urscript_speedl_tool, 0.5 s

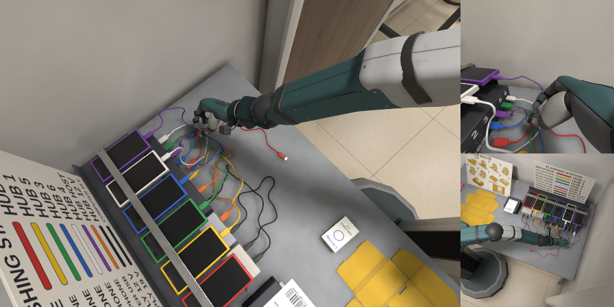R -121 626 279, -55 78 -31, -50 -1 87, 6, tips 16 31 124, 15 62 126, 6 43 74. Base. Camera 719, -5 95 31, 100 5 0

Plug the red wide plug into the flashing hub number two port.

speedl(in_tool([-0.039, 0.001, -0.078, 0.16, -0.53, -0.34]), a=5)
rq_move(237)
set_thumb([0.000, 0.000, 0.000])
set_index([0.000, 0.000, 0.000])
set_middle([0.000, 0.000, 0.000])
set_base([0.000, 0.000, 0.000])
